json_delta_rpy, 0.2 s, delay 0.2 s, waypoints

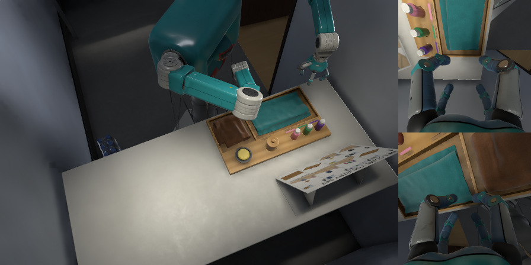R 292 -58 124, 26 -4 -96, -93 24 -27, 40, tips 0 -27 123, 27 0 123, 0 27 123, -27 0 123. L 512 122 250, 0 0 -100, -99 -10 0, 69, tips 0 41 123, 41 0 123, 0 -41 123, -42 0 123. Base. Camera 519 -799 1355, -26 36 -90, 87 48 -6

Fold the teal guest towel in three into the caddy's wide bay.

{"right": {"position": {"x": 19.4, "y": -35.0, "z": 20.0}, "rotation": {"roll": -0.3, "pitch": -1.0, "yaw": -0.2}, "grip": 0.48, "thumb": {"thumb_x": 0.0, "thumb_y": -10.0, "thumb_z": 0.0}, "index": {"index_x": 10.0, "index_y": 0.0, "index_z": 0.0}, "middle": {"middle_x": 0.0, "middle_y": 10.0, "middle_z": 0.0}, "ring": {"ring_x": -10.0, "ring_y": 0.0, "ring_z": 0.0}}, "left": {"position": {"x": 1.0, "y": -0.1, "z": 0.5}, "thumb": {"thumb_x": 0.0, "thumb_y": 0.2, "thumb_z": 0.0}, "index": {"index_x": 0.3, "index_y": 0.0, "index_z": 0.0}, "middle": {"middle_x": 0.0, "middle_y": -0.3, "middle_z": 0.0}, "ring": {"ring_x": -0.3, "ring_y": 0.0, "ring_z": 0.0}}}
